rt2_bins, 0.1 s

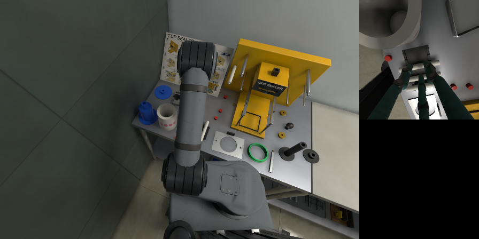R 441 103 65, 0 0 -100, 99 12 0, 36. Base. Head -1 60. Camera 7 168 841, 50 -1 -87, -2 -100 0

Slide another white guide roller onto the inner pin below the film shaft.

0 128 128 127 128 128 128 183 128 128 128 128 128
